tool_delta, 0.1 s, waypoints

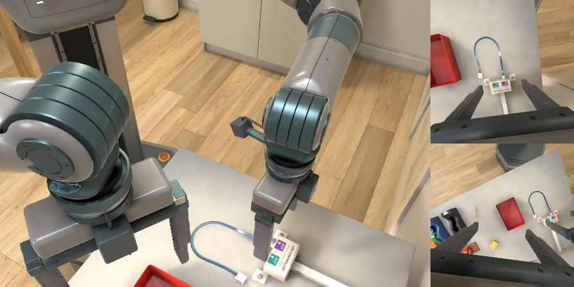R -111 464 214, 0 100 0, 88 0 47, 128. L 99 609 368, 0 100 1, 52 -1 85, 104. Base. Camera 1496, -1 73 68, 100 1 0

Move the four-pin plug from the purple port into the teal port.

R500501500500500500500 L500495509500499500500 B500500500
